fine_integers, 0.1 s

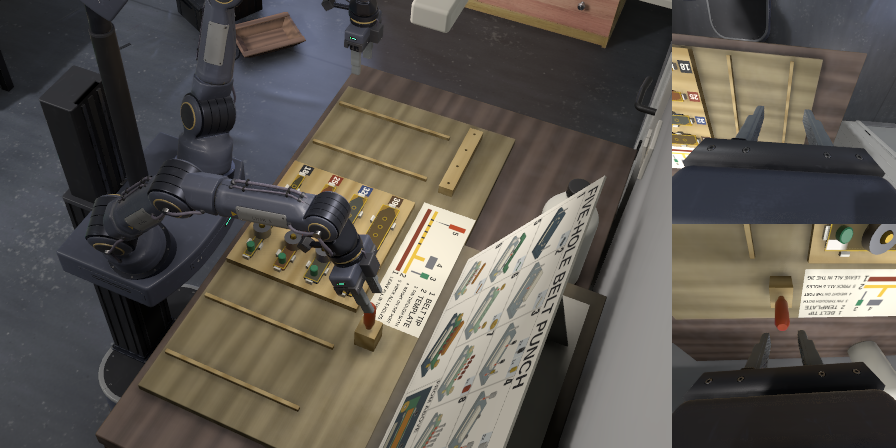R 679 -208 171, 40 4 -92, -9 100 0, 39. L 387 400 194, 0 -1 -100, 0 100 -1, 56. Base. Camera 1013 -1100 1524, -27 58 -77, 91 42 1
67902,-20759,17057,-1204,27260,307,3893,38713,40013,19389,-68,-31408,117,5608,0,0,0

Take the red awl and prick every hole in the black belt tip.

68035,-20807,15880,-1212,27152,253,3893,38708,40016,19392,-67,-31409,117,5608,-18,16,1
